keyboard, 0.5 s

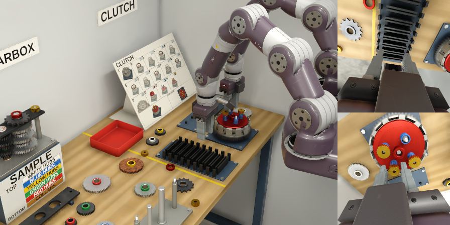R 246 903 1626, 1 100 0, -73 0 -68, 32. L 128 884 1401, 1 100 0, 54 0 84, 45. Base. Camera 1019, 0 50 87, 100 0 0

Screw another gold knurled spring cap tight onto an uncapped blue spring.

R> e6 x32
